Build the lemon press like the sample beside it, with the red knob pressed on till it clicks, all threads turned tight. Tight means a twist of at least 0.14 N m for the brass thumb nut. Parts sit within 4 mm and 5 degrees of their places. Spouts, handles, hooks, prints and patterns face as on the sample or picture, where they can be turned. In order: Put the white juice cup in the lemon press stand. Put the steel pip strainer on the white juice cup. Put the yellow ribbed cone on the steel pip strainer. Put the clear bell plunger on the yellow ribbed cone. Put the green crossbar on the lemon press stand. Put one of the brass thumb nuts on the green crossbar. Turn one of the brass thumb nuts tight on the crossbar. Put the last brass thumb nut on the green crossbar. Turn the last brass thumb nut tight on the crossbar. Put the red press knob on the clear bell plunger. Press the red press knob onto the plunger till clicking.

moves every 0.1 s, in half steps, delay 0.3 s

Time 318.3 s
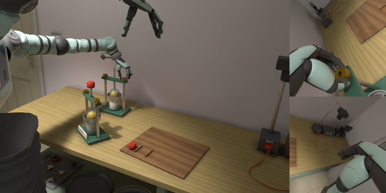C523 R498534446500600500598500518081t513490603i518589604m503590605e440503376 L474625610500600501407500536021t513477604i521444605m506443604e397574575

L498494496500472500500t500501500i500498500m500498500
L497494499500442500500t500502500i500497500m500497500
L496494497500414500500
L496494493501402497500m500500499
L498496492501400497500t500502500i500499500m499500500
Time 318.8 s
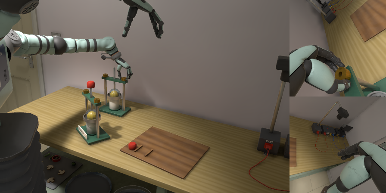C523 R498534446500600500598500518081t513490603i518589604m503590605e440503376 L474624610499600500403499525025t513479605i521443605m506442605e392574577

L502496495499398498500i500499500m500499501e515478499
L502496499499398498500m500499501
L500496500501398497500
L500494500502396499500
L497494499501396502500
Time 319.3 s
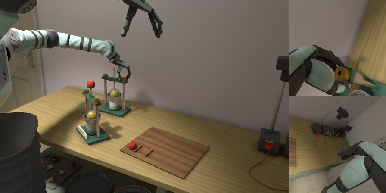C523 R498534446500600500598500518081t513490603i518589604m503590605e440503376 L474625609499600500420499440029t513482605i521440605m505440605e384567582

L496494497501398502500
L498496496501398502500i499500500
L497496495501404502500
L496496493501440502500
L496496493501478502500
